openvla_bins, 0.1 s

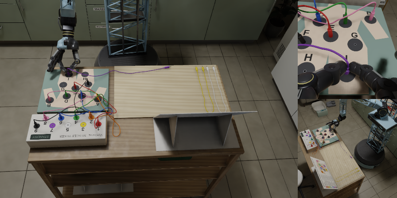R -452 -167 1487, -3 100 8, -99 -2 -10, 1, tips 0 -12 175, 30 94 176, 0 12 178, -30 97 176. Base. Camera 1970, 6 -60 -80

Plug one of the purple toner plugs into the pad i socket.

128 128 128 128 128 128 0 128 128 128 128 128 128 128 128 128 128 128 128 128 128 128
